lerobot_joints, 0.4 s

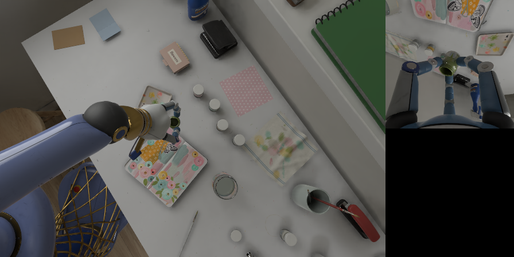R joints 54 36 16 92 -26 33 -64, 482 -422 173, 22 -32 -92, 76 65 -5, 32, tips 0 -25 146, 21 11 146, -21 11 145. Torso joints 506. Camera 405 -499 759, 12 3 -99, 20 -98 0
{"j1.pos": 54.3, "j2.pos": 35.8, "j3.pos": 15.8, "j4.pos": 92.3, "j5.pos": -26.4, "j6.pos": 33.2, "j7.pos": -64.5, "grip.pos": 23, "thumb_x.pos": 0.0, "thumb_y.pos": -25.2, "thumb_z.pos": 145.7, "index_x.pos": 20.8, "index_y.pos": 11.3, "index_z.pos": 145.8, "middle_x.pos": -21.3, "middle_y.pos": 10.7, "middle_z.pos": 145.5, "t1.pos": 505.9}

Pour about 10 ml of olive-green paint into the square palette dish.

{"j1.pos": 43.8, "j2.pos": 40.0, "j3.pos": 13.5, "j4.pos": 93.3, "j5.pos": -27.4, "j6.pos": 29.8, "j7.pos": -54.0, "grip.pos": 12, "thumb_x.pos": 0.0, "thumb_y.pos": -20.4, "thumb_z.pos": 143.8, "index_x.pos": 18.6, "index_y.pos": 9.0, "index_z.pos": 144.6, "middle_x.pos": -17.3, "middle_y.pos": 6.7, "middle_z.pos": 143.5, "t1.pos": 505.9}
